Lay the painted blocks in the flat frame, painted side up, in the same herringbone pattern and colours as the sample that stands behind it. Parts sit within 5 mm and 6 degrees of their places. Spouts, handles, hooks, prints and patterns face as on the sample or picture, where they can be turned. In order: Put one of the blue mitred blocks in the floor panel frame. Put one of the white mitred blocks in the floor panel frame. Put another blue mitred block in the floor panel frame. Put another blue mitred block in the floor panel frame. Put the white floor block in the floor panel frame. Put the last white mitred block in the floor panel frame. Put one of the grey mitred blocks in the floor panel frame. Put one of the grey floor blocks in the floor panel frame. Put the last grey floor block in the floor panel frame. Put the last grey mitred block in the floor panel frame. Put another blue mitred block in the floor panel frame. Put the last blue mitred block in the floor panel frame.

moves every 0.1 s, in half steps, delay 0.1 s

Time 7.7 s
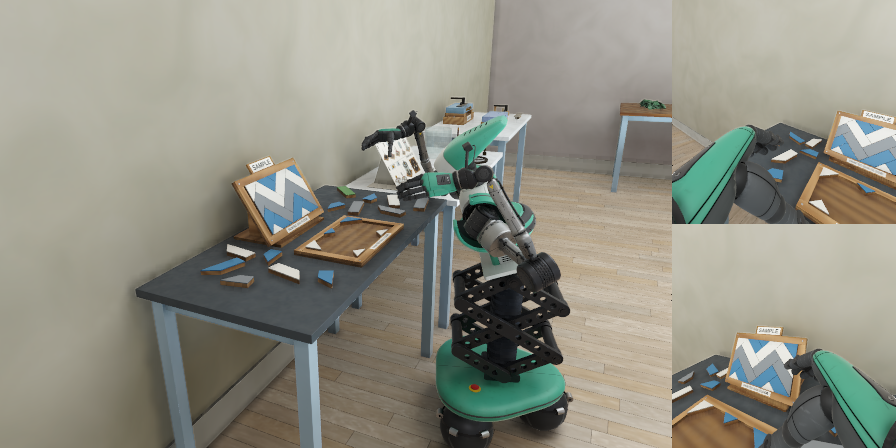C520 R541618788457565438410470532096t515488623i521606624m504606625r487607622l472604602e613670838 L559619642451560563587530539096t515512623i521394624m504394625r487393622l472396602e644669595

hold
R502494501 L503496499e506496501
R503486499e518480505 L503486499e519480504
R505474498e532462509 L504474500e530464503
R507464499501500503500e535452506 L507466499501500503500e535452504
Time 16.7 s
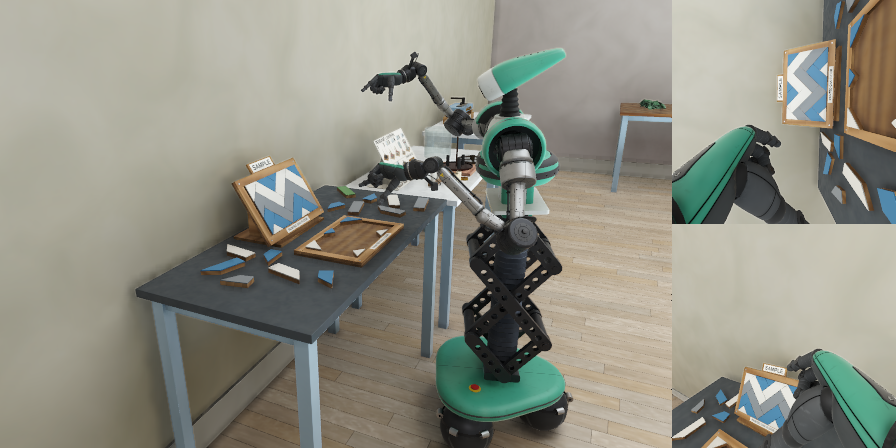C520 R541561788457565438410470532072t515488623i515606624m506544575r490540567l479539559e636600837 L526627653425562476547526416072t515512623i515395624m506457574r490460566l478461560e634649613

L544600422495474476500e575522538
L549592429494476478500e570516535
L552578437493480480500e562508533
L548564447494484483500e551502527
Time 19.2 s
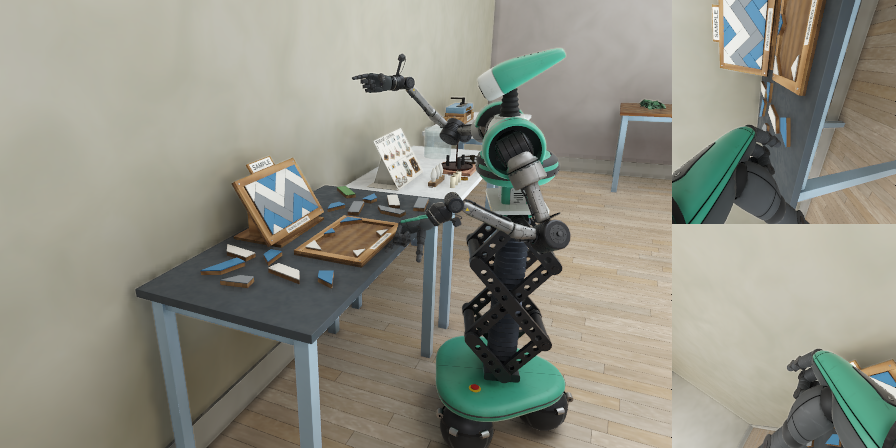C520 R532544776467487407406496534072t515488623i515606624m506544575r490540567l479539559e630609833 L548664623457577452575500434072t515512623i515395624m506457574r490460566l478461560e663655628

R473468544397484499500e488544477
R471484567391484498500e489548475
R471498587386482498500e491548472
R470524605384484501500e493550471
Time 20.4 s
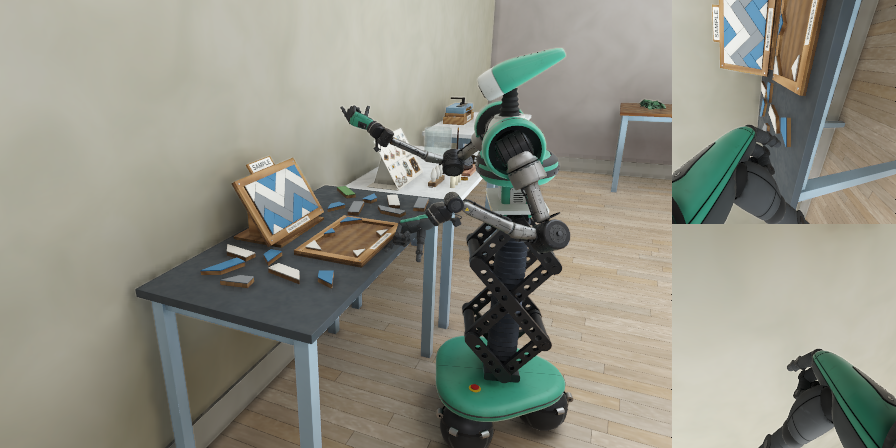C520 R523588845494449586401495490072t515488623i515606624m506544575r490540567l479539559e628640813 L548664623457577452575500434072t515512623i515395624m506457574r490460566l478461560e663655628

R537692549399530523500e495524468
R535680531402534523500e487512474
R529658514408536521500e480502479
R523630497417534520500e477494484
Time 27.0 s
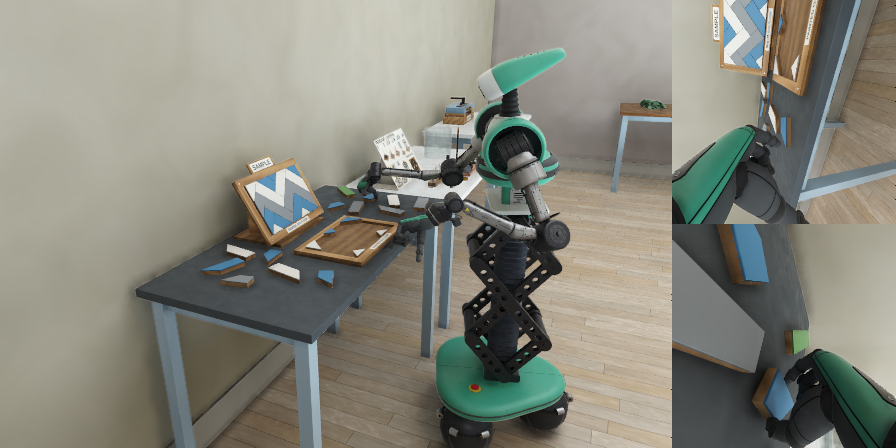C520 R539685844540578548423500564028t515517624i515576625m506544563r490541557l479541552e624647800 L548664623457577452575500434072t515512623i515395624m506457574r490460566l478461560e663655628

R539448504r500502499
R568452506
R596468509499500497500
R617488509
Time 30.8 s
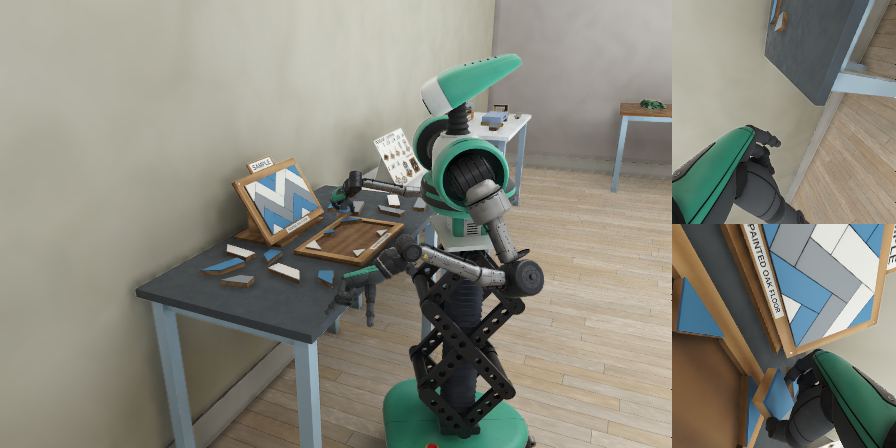C520 R501673753531577555412501548028t515517624i515576625m506545563r490543556l478542551e586650729 L500664523467577445586500450072t515512623i515395624m506457574r490460566l478461560e610655547

B537557518
B536555517
B535552517
B533549516
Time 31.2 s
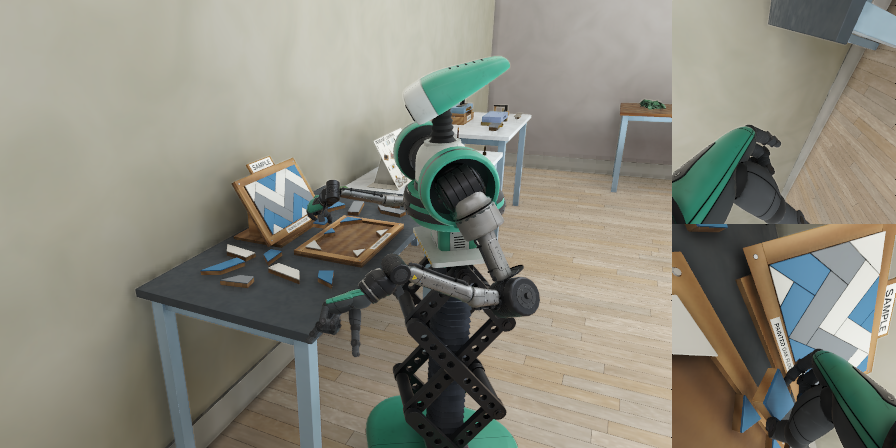C520 R479673723528577557410501543028t515517624i515576625m506545563r490543556l478542551e566650704 L490664493470577443589500454072t515512623i515395624m506457574r490460566l478461560e599655524

B531546515
B528542513
B525538512
B522533510
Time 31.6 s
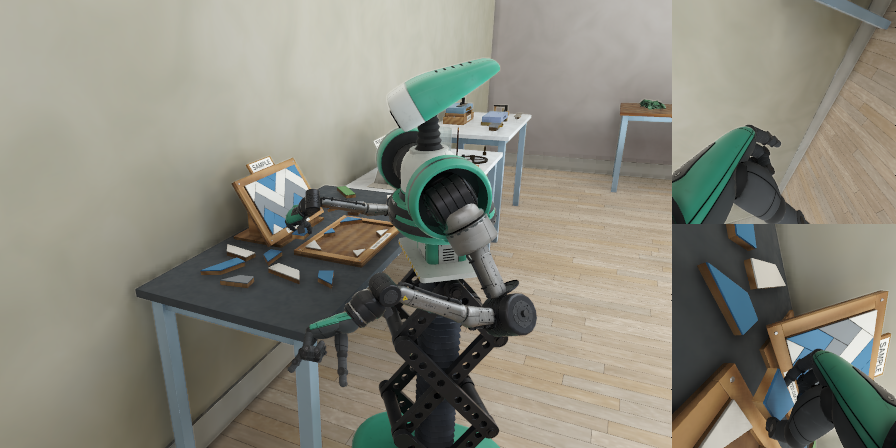C520 R462673698526577558408501539028t515517624i515576625m506545563r490543556l478542551e550650685 L483664469473577442591500458072t515512623i515395624m506457574r490460566l478461560e591655506

B520529509
B516524508
Rt500519496 B513519506
B509513504
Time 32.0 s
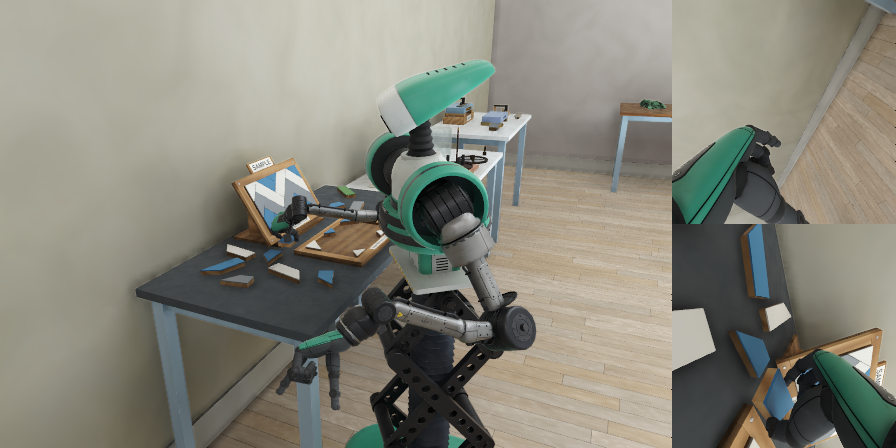C520 R452673683524577559407501537028t515517624i515576625m506545563r490543556l478542551e542650673 L479664454475577441592500461072t515512623i515395624m506457574r490460566l478461560e587655495

B505508502
hold
hold
hold
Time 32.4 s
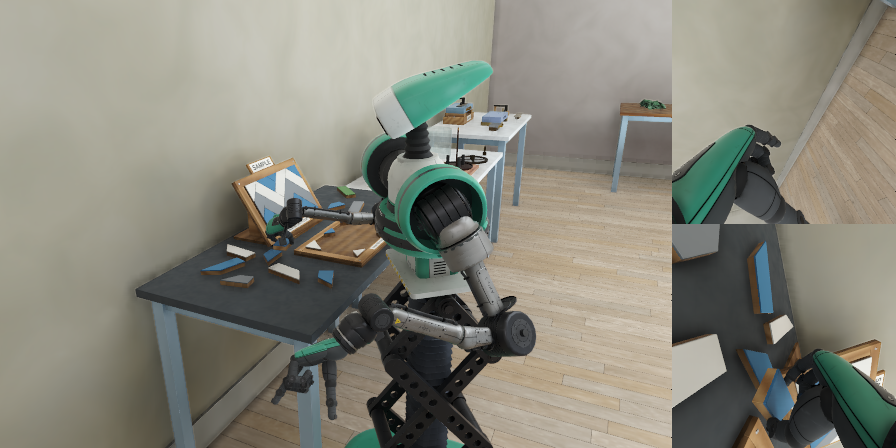C520 R451673679524577559407501536028t514517624i515576625m506545563r490543556l478542551e541650670 L479664451475577441592500461072t515512623i515395624m506457574r490460566l478461560e586655493

hold
hold
hold
hold
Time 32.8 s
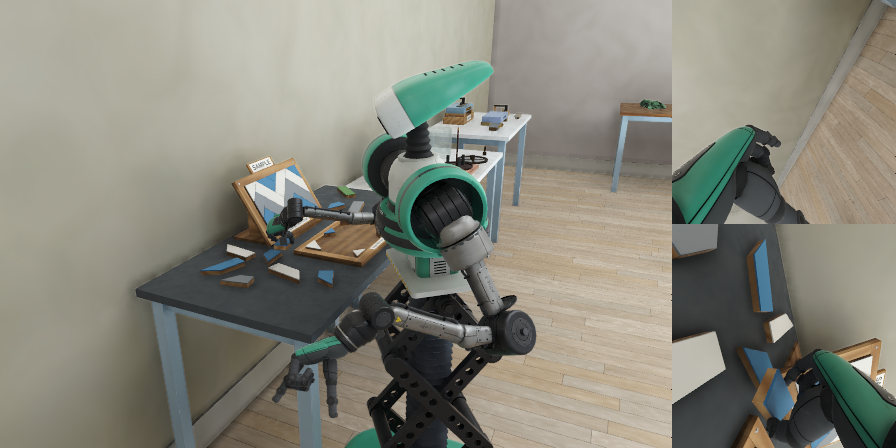C520 R451673680524577559407501536028t514517624i515576625m506545563r490543556l478542551e541650671 L479664451475577441592500461072t515512623i515395624m506457574r490460566l478461560e586655493

hold
hold
hold
hold
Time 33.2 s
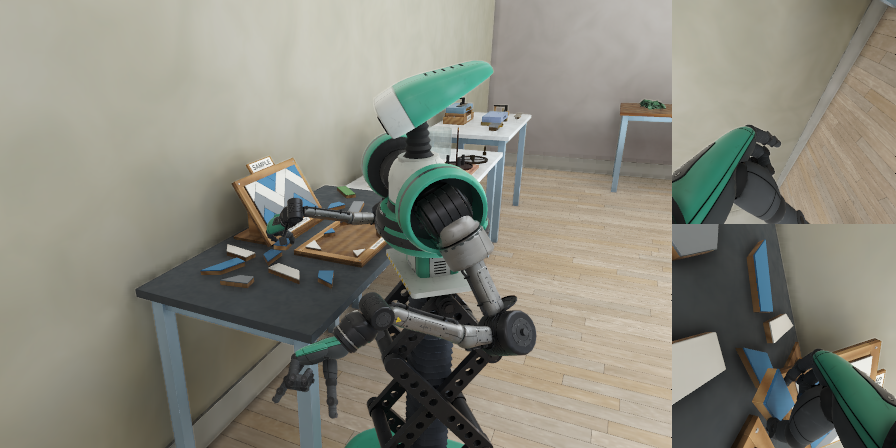C520 R451673680524577559407501536028t514517624i515576625m506545563r490543556l478542551e541650670 L479664451475577441592500461072t515512623i515395624m506457574r490460566l478461560e586655493

hold
R510500510500506500500
R523500524500512500500
R542500544500524500500
R559500561500534500500
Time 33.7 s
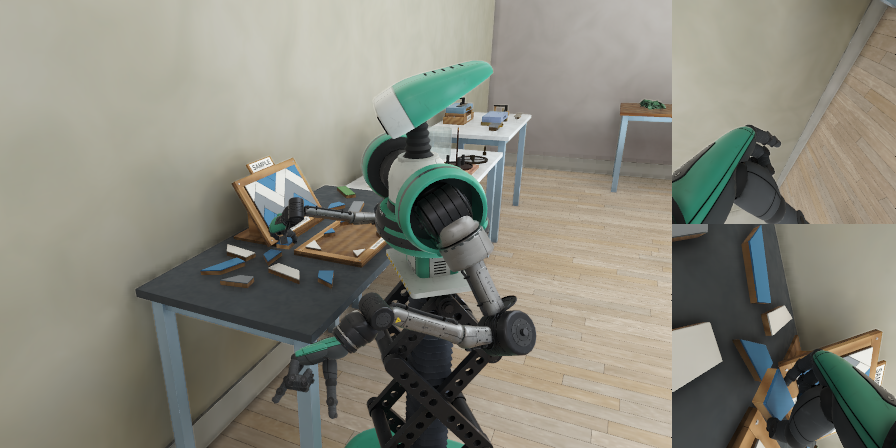C520 R456673685529577556411501545028t514517624i515576625m506545563r490543556l478542551e544650670 L479664451475577441592500461072t515512623i515395624m506457574r490460566l478461560e586655493

R574500572500538500500
R584500575500540500500
R590500576500540500500
R592498577501540498500e550494494
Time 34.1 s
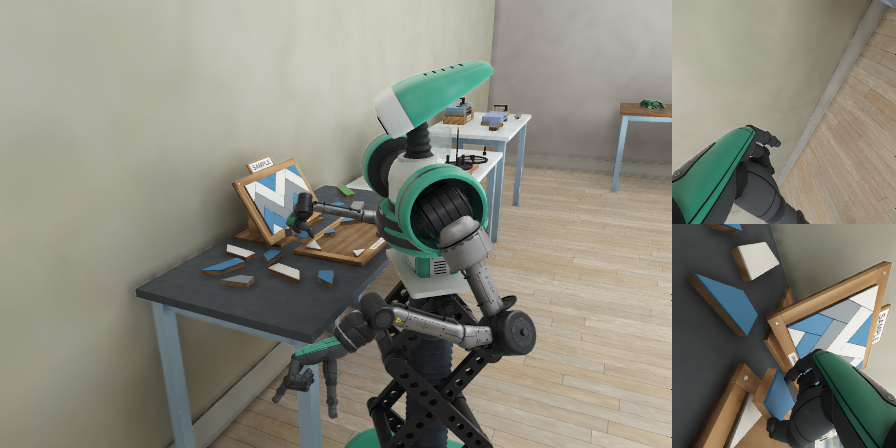C520 R472674698542578546425501566028t514517624i515576625m506545563r490543556l478542551e551650669 L479664451475577441592500461072t515512623i515395624m506457574r490460566l478461560e586655493

R595498575501538498500e551492492
R597500571501534498500e552492486
R601500569501532498500e554492482
R603500565500530500500e552492481
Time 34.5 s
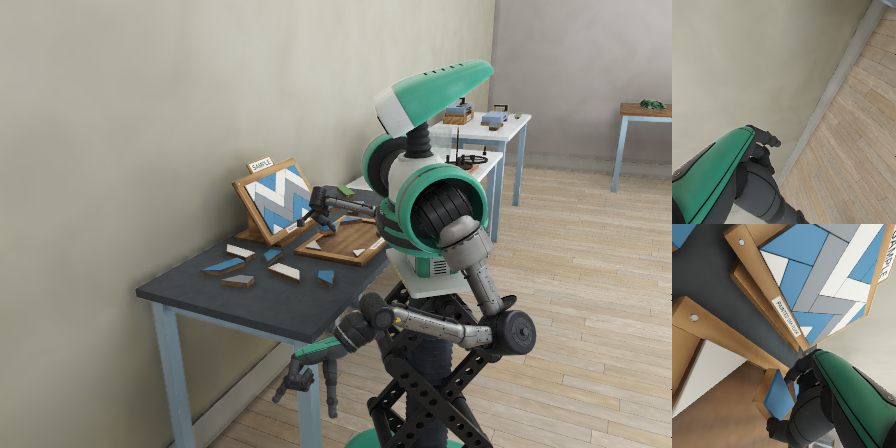C520 R493673714553578533446501584028t514517624i515576625m506545563r490543556l478542551e562649667 L479664451475577441592500461072t515512623i515395624m506457574r490460566l478461560e586655493

R605500562500526500500t502519497e552492477
R606500560501522498500e553488475
R608500557503520499500e552484474
R609500551503516499500e551484471
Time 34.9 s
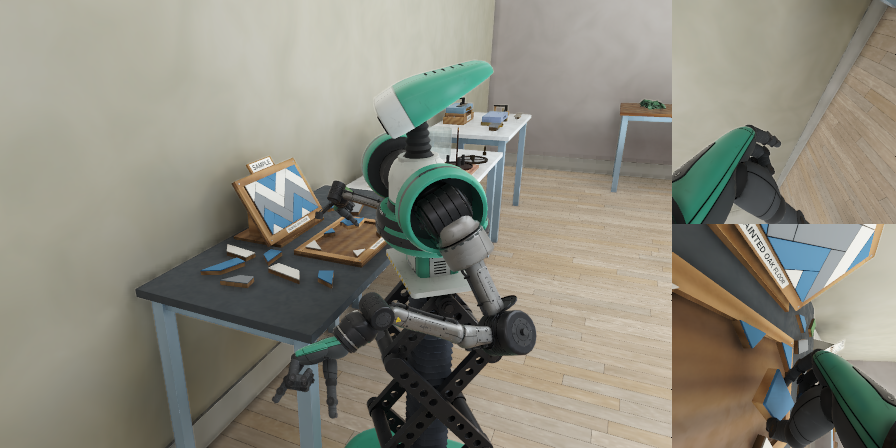C520 R517674727559578523463501593028t515517624i515576625m506545563r490543556l478542551e574647662 L479664451475577441592500461072t515512623i515395624m506457574r490460566l478461560e586655493

R603502545501512498500e549484470
R591506538500508500500e541484473
R564508525500504500500
R538510515
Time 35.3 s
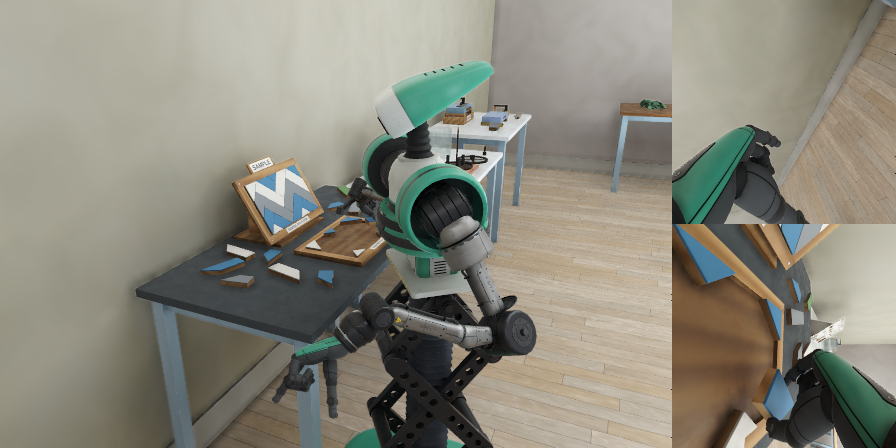C520 R539675736560578518471501596028t515517624i515576625m506545563r490543556l478542551e585643654 L479664451475577441592500461072t515512623i515395624m506457574r490460566l478461560e586655493

R517506507
hold
hold
R498500499
hold
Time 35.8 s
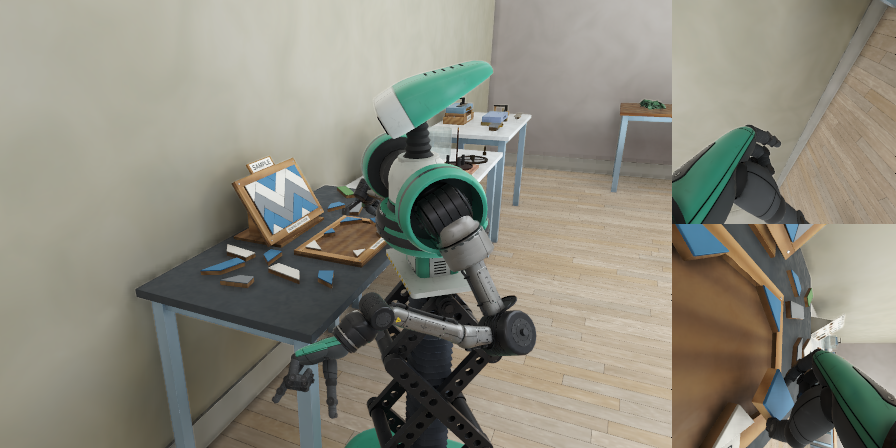C520 R541676737560578518471501596028t515517624i515576625m506545563r490543556l478542551e586643653 L479664451475577441592500461072t515512623i515395624m506457574r490460566l478461560e586655493

hold
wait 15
R505512498500502500500
R508524498502502501500
R505526498
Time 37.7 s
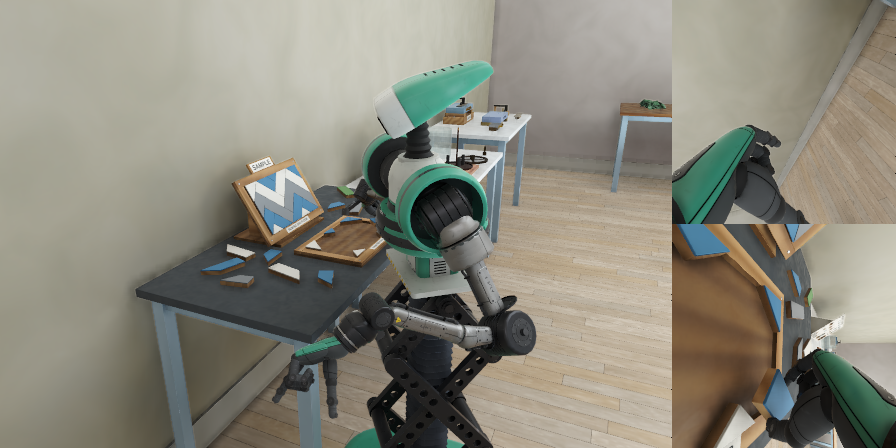C520 R542678737561578518471501596028t515517624i515576625m506545563r490543556l478542551e586643652 L479664451475577441592500461072t515512623i515395624m506457574r490460566l478461560e586655493

R502522501498500499500
R501516503488500498500
R499510506478500494500
R499506506474500492500
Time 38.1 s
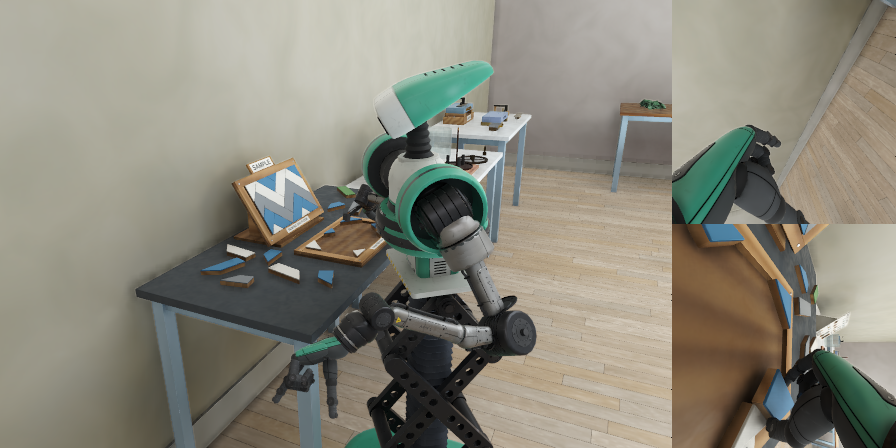C520 R543682737561578513472506596028t515517624i515575625m506545563r490543556l478542551e584643654 L479664451475577441592500461072t515512623i515395624m506457574r490460566l478461560e586655493

R499504506476500493500
R500500504484500496500
hold
hold
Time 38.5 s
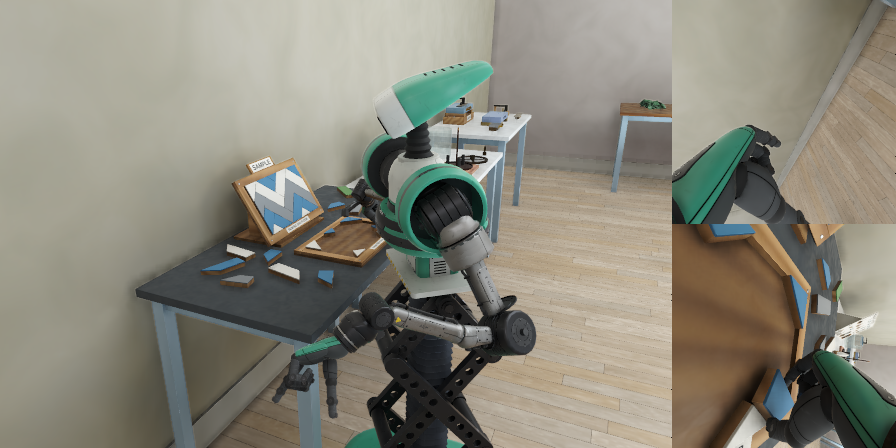C520 R543683738565576502472522594028t515517624i515576625m506545563r490543556l478542551e582643659 L479664451475577441592500461072t515512623i515395624m506457574r490460566l478461560e586655493

hold
hold
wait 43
R500502500t501515498i502486498
Rt501505500i501495500
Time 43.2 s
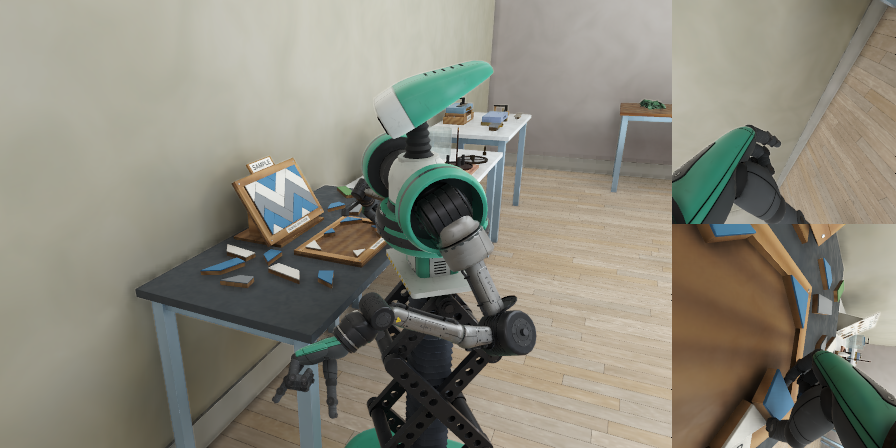C520 R543683738565576502472521594028t515517624i515576625m506545563r490543556l478542551e582643659 L479664451475577441592500461072t515512623i515395624m506457574r490460566l478461560e586655493

Rt500499500i500501500
R501500498t500499500
R501500494t500498500i500501500
R503500490t500498500i500502500
R503500490t500495500i500505500m500500502r500499501l500499501
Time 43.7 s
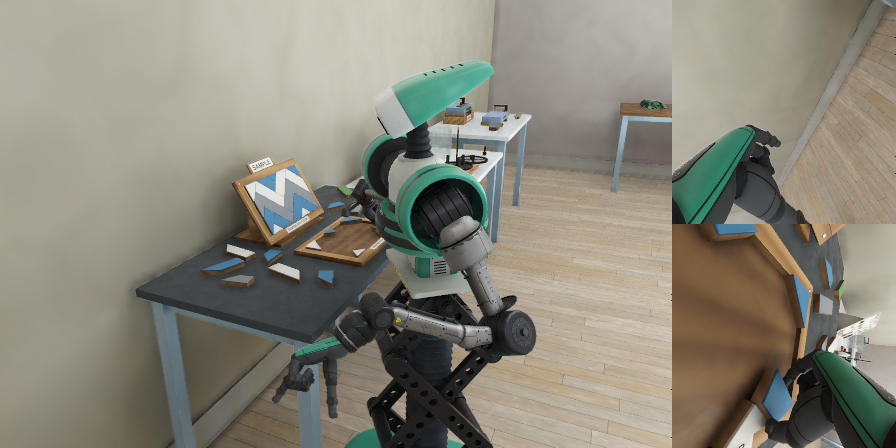C520 R543683737565576502472521594032t515515625i515579625m506545563r490543556l478542551e582643658 L479664451475577441592500461072t515512623i515395624m506457574r490460566l478461560e586655493

R502500492t500495500i500505500m500499505r500499502l500500503
R503496495i500504500m500500506r500498506l500499503
R501492498m500500506r500499504l501498506
R500484500i501500500m500500506r500499507
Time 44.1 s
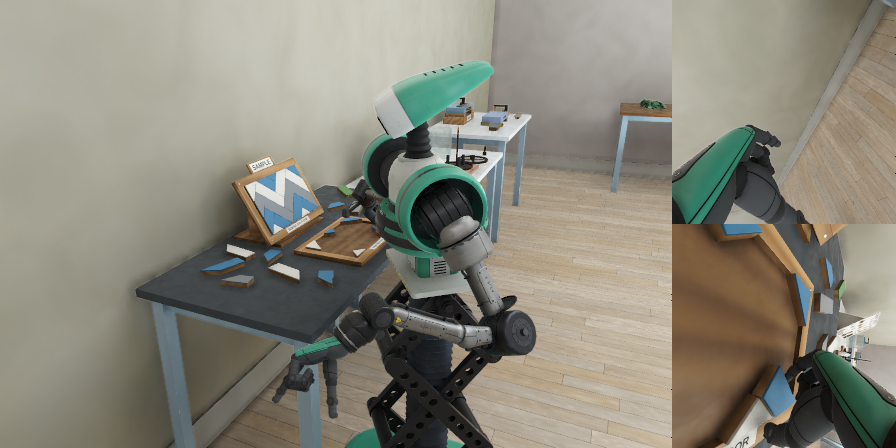C520 R543683736565576502472521594040t515510625i515585625m506544569r490541560l478541554e583643657 L479664451475577441592500461072t515512623i515395624m506457574r490460566l478461560e586655493

R497474498i500499500r500499505l500500503e504490509
R485466489501496498500i500498500r500499503l500500502
R466462479503490499500r500500501
R440476464502480501500m500500501
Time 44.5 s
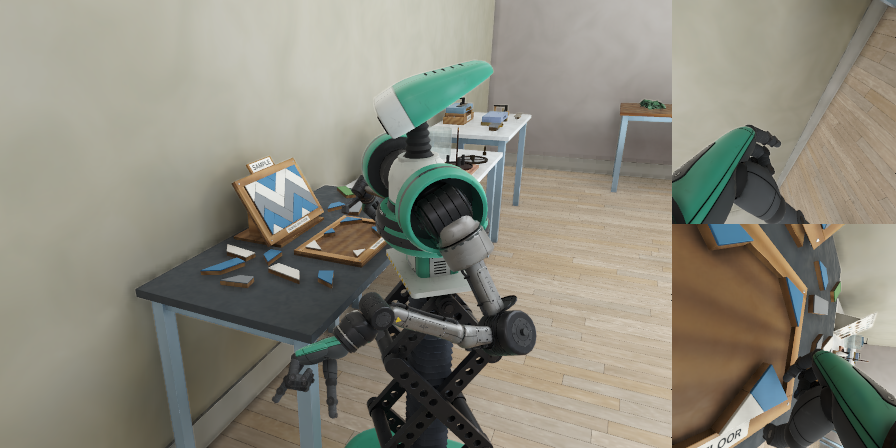C520 R542678735565576503471521593040t515509625i515584625m506544573r490540565l478540558e584641659 L479664451475577441592500461072t515512623i515395624m506457574r490460566l478461560e586655493

R416490450503472502500
R400498441503468502500
R395500438503466502500e480504519
R394502440503464502500
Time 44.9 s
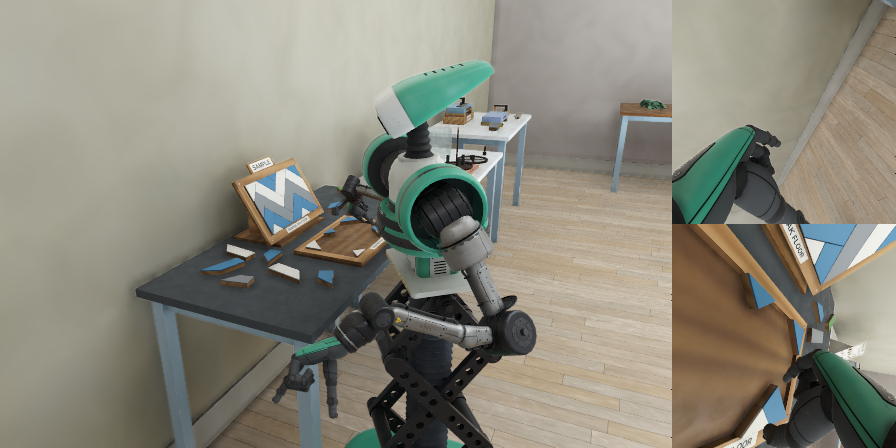C520 R525674725562576518453518587039t515509625i515584625m506544574r490540566l478539559e581643659 L479664451475577441592500461072t515512623i515395624m506457574r490460566l478461560e586655493

R393500442502462504500
R393500442502460504500
R395500443502460504500e460502530
R395500445502460504500e456500533
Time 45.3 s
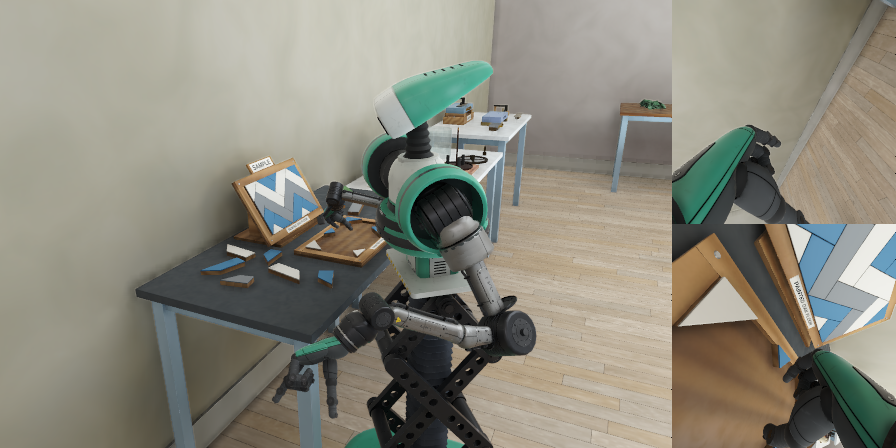C520 R501675713553577536430515570039t515509625i515584625m506544574r490540566l478539559e575644665 L479664451475577441592500461072t515512623i515395624m506457574r490460566l478461560e586655493

R393500449502458505500e452500532
R394500451500456504500e451498530
R395500454500454504500e449496529
R395500459502452505500
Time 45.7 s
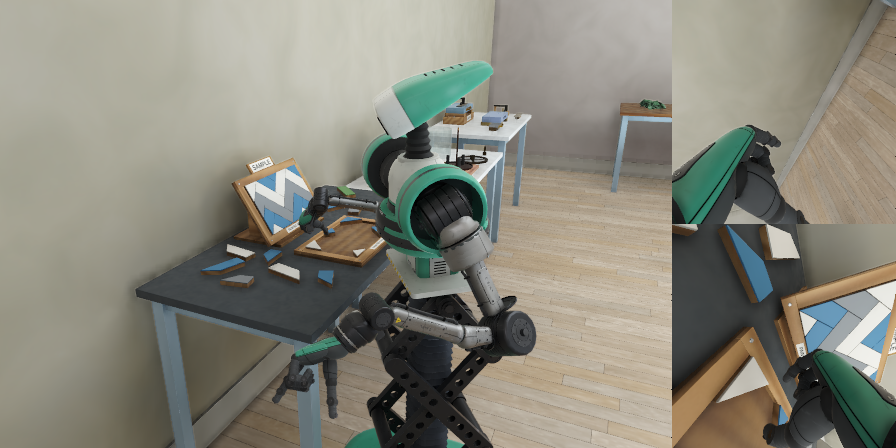C520 R474675701535577554410512541039t515509625i515584625m506544574r490540566l478539559e561643674 L479664451475577441592500461072t515512623i515395624m506457574r490460566l478461560e586655493

R395500461502450505500
R398498465499448506500
R399500471499448506500
R403500477499446506500
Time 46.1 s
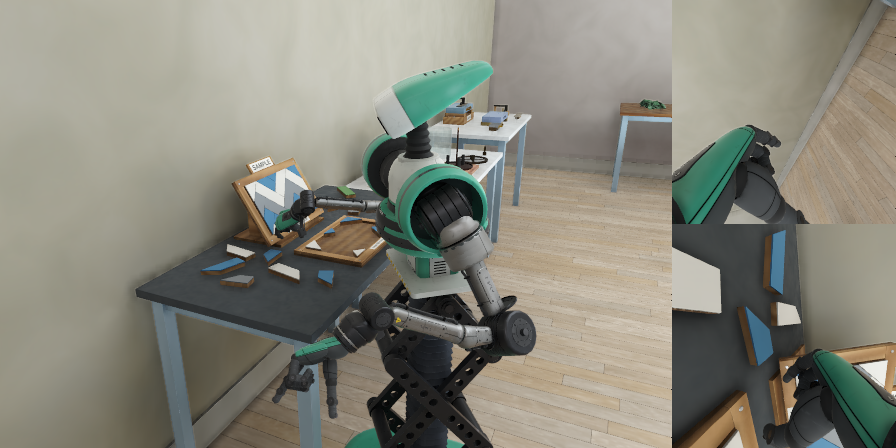C520 R450675693510577563401509505039t515509625i515584625m506544574r490540566l478539559e550641680 L479664451475577441592500461072t515512623i515395624m506457574r490460566l478461560e586655493

R404500482497444505500
R407500489497444505500
R412500496497442505500
R418506502497442505500
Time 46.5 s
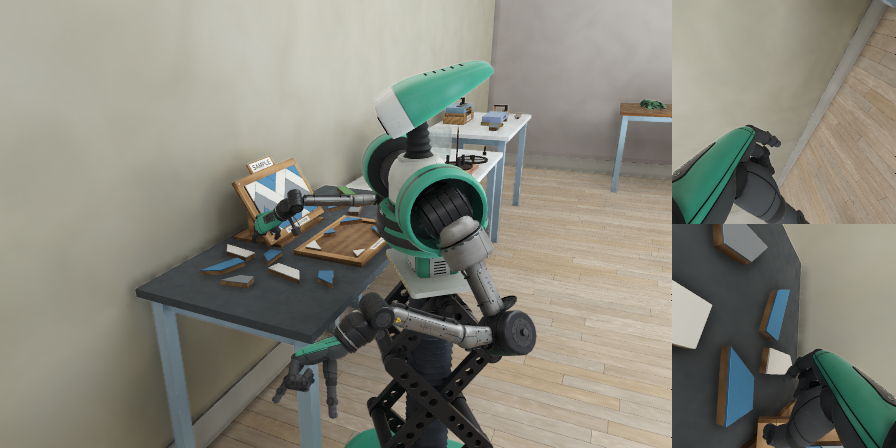C520 R431675689486577562405507470039t515509625i515584625m506544574r490540566l478539559e543636685 L479664451475577441592500461072t515512623i515395624m506457574r490460566l478461560e586655493

R423512507494442506500
R434516515494448506500
R445516524495458504500e449456513
R460512526497470505500
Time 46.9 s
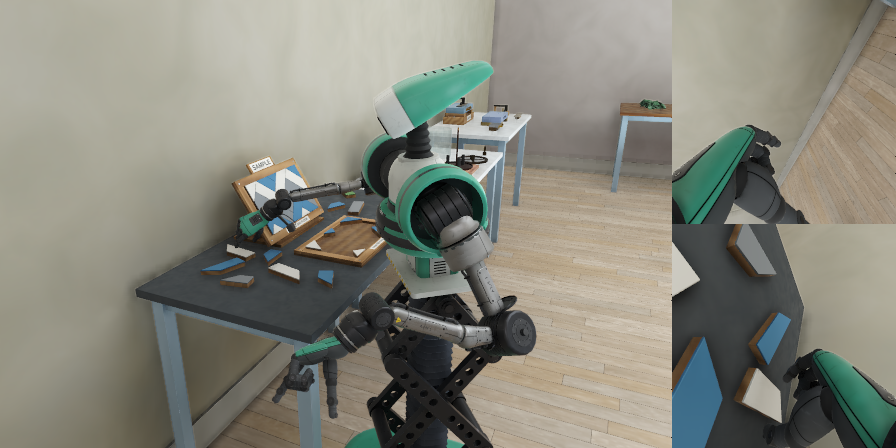C520 R414678690460578548426504433039t515509625i515584625m506544574r490540566l478539559e531621692 L479664451475577441592500461072t515512623i515395624m506457574r490460566l478461560e586655493

R474508517497478505500
R487506506499486502500
hold
hold
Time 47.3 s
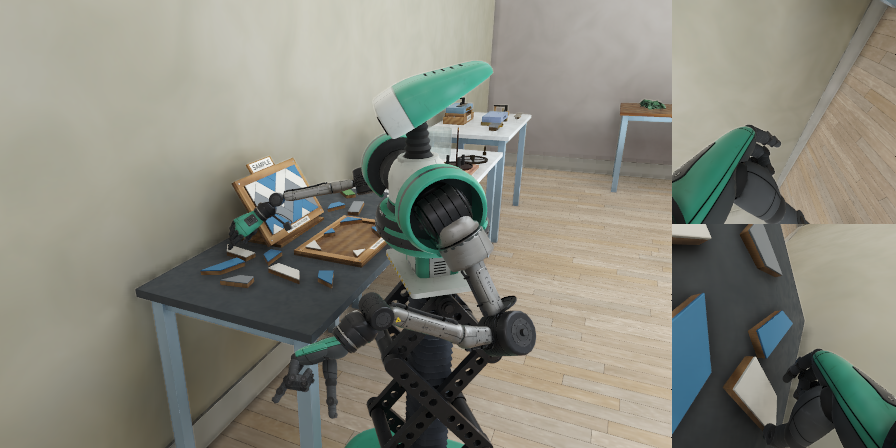C520 R408681693451578539439501421039t515509625i515583625m506544574r490540566l478539559e525623691 L479664451475577441592500461072t515512623i515395624m506457574r490460566l478461560e586655493

hold
hold
hold
hold
R500500500
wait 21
R499520502499500502500
R500540504497500501500t500502500i500497500
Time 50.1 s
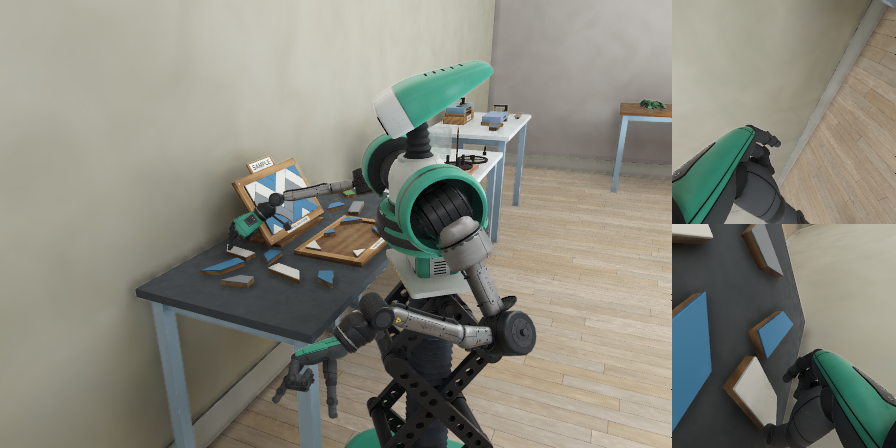C520 R407681693451578539439501421039t515509625i515583625m506544574r490540566l478539559e525623690 L479664451475577441592500461072t515512623i515395624m506457574r490460566l478461560e586655493

R501534503t500507500i500492500
R500518500t500511500i500488500
Rt500510500i500493500
Rt500499500i500499500
